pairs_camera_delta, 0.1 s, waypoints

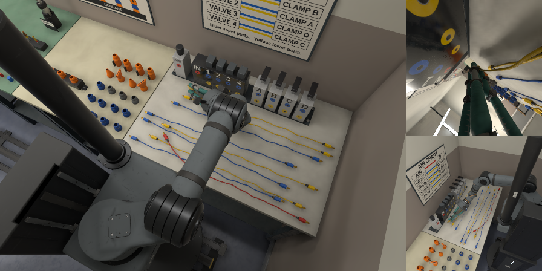R -46 -201 1120, -57 -47 68, 30 65 70, 15. Base. Camera 979, -5 -41 -91

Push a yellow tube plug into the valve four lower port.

position x=+1 y=+11 z=-46 rotation rx=+0.4 ry=+4.3 rz=+10.1 grip=-15 | base forward=+0 left=+0 turn_left=+0.0
